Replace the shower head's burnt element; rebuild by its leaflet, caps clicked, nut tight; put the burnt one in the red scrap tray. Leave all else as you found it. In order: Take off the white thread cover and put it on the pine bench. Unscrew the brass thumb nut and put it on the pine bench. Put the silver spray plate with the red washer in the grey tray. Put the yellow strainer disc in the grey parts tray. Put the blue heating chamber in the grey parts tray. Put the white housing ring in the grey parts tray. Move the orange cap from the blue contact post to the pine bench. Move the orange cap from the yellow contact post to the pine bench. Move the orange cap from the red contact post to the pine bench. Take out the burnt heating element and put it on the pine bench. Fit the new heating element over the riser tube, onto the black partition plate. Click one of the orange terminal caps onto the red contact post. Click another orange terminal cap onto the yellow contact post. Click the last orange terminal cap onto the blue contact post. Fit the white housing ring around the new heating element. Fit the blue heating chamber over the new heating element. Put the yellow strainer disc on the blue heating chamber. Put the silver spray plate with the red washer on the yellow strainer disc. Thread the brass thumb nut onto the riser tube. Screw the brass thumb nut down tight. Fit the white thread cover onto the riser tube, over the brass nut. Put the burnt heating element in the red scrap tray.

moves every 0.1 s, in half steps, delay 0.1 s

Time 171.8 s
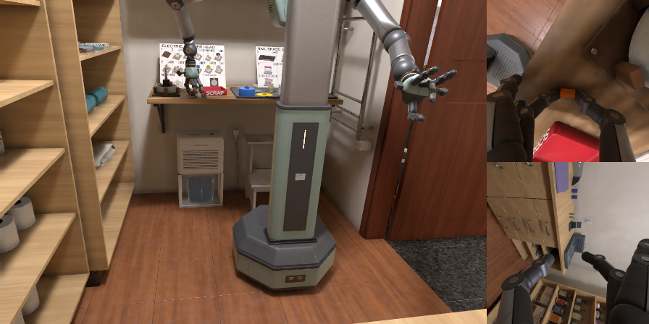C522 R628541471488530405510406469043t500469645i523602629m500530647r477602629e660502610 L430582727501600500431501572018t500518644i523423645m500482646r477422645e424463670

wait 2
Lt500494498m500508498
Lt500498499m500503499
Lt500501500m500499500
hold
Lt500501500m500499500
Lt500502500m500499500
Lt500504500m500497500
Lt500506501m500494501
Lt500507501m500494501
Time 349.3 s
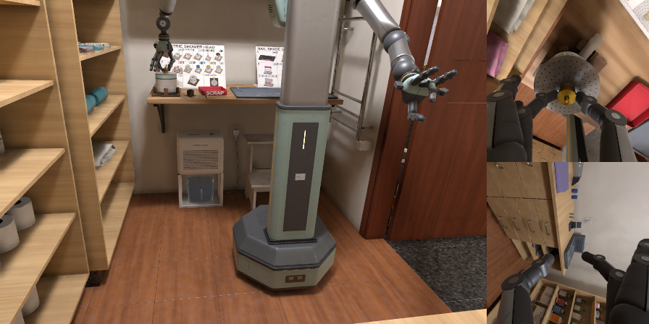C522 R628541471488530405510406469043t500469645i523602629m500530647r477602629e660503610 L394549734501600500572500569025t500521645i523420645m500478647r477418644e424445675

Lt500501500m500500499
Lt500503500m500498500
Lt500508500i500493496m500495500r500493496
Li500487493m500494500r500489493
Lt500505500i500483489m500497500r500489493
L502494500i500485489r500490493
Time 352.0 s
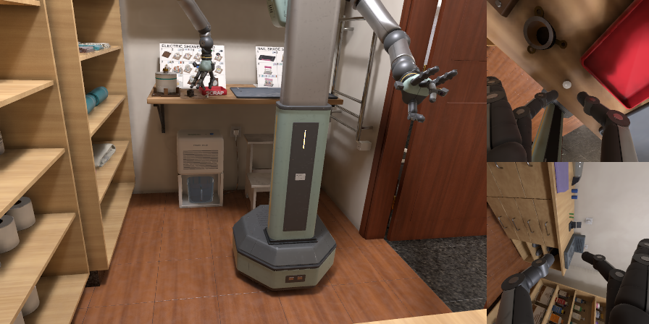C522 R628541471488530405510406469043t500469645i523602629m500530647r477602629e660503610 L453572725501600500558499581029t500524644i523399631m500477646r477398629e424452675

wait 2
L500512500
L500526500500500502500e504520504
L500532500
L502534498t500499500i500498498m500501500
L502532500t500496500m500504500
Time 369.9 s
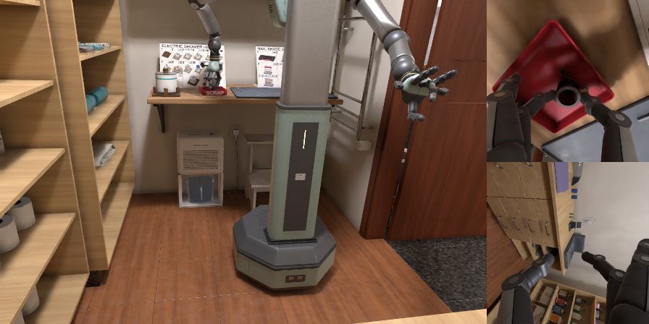C522 R628541471488530405510406469043t500469645i523602629m500530647r477602629e660502610 L460576763500600500550500587035t500527645i523422645m500475647r477423645e444460706

Lt500501500m500499500
Lt500503500i500497499m500497500r500497499
Lt500507500i500490495m500494500r500490495
Lt500506500i500486492r500484491
Lt500504500i500484489r500486492
Li500485489r500485491
Lr500489492
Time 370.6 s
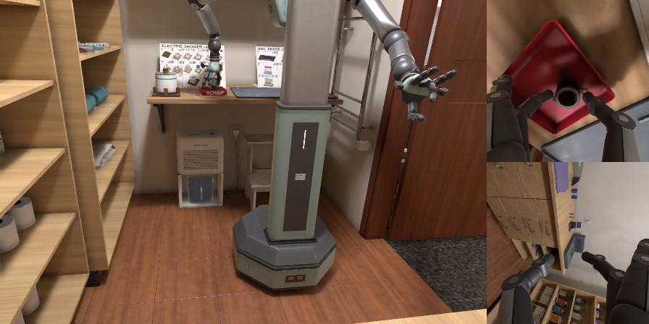C522 R628541471488530405510406469043t500469645i523602629m500530647r477602629e660502610 L460576763500600500550500587047t500533645i523409638m500468647r477410638e444461706

Li500493495
Lr500496496
Li500498498
L500498498r500498499
hold
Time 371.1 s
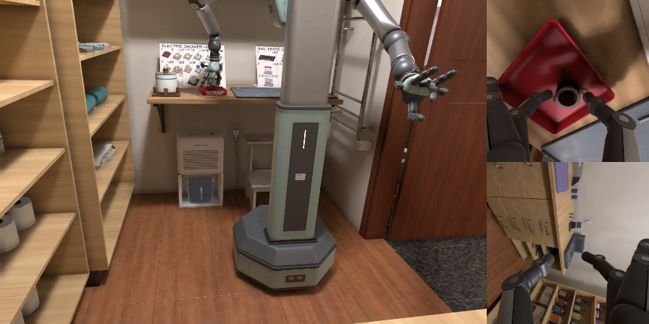C522 R629541471488530405510406469043t500469645i523602629m500530647r477602629e660502610 L460576763500600500550500587048t500533645i523398630m500468647r477399630e444461706

hold
hold
L500476500
L500454500
L502446498
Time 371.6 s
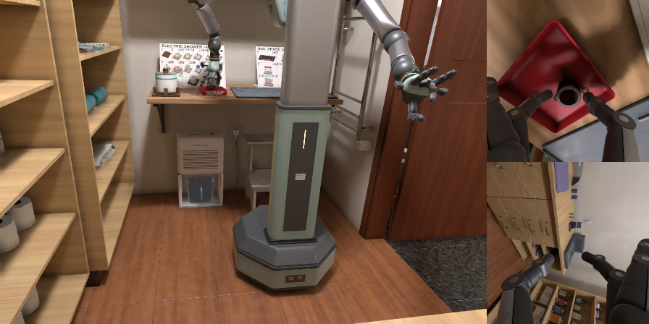C522 R628541471488530405510406469043t500469645i523602629m500530647r477602629e660503610 L460574763500600500549500587048t500534645i523398629m500468647r477397629e443459705

L503444494
L502444482
L506446466
L511452443
L513458423
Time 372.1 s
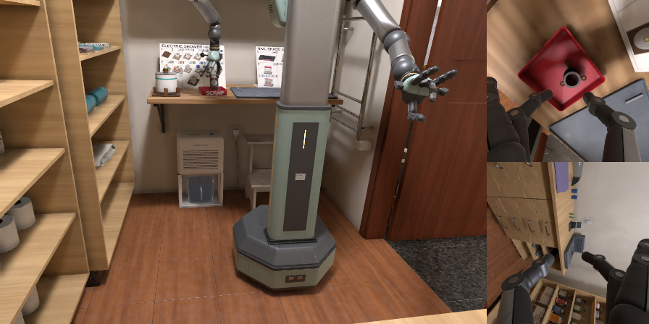C522 R629541471488530405510406469043t500469645i523602629m500530647r477602629e660502610 L460559759500600500549500587048t500534645i523398629m500468647r477397629e437452699

L514462415e463476441
L516460413
L516462415
L516464415
L514462415
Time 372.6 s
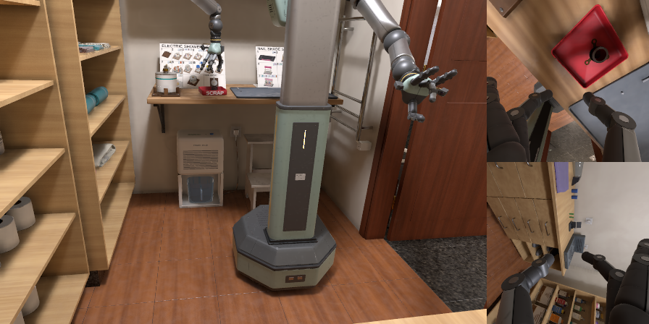C522 R628541471488530405510406469043t500469645i523602629m500530647r477602629e660502610 L464548736500600501549499587048t500534645i523398629m500468647r477397629e426446682

L514462417
L513466423
L514472437
L508484465
L503496490
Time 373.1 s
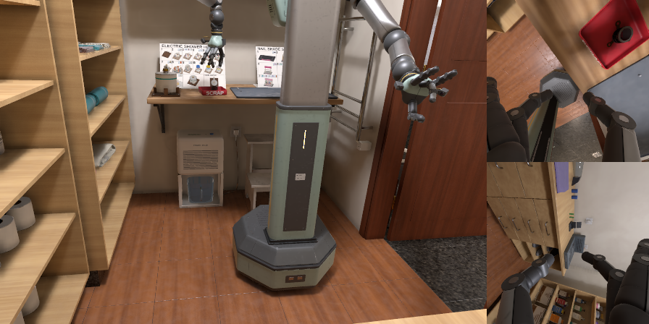C522 R628541471488530405510406469043t500469645i523602629m500530647r477602629e660502610 L467539715500600501550499587048t500534645i523398629m500468647r477397629e421445665

hold
hold
hold
hold
hold
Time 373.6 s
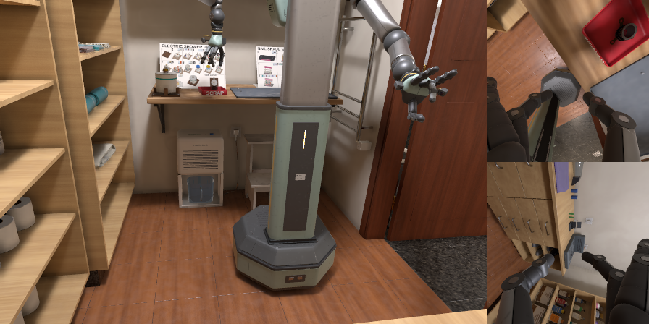C522 R628541471488530405510406469043t500469645i523602629m500530647r477602629e660502610 L467538713500600500550500587048t500534645i523398629m500468647r477397629e420445664

L502498500
hold
hold
hold
hold
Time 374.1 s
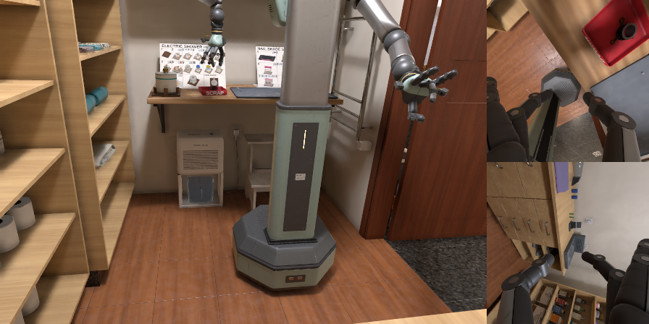C522 R628541471488530405510406469043t500469645i523602629m500530647r477602629e660502610 L467538713500600500550500587048t500534645i523398629m500468647r477397629e420444664

hold
hold
hold
hold
hold
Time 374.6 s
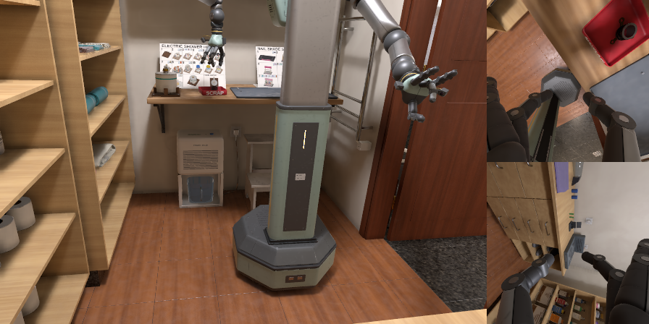C522 R628541471488530405510406469043t500469645i523602629m500530647r477602629e660502610 L467538713500600500550500587048t500534645i523398629m500468647r477397629e420444664

done
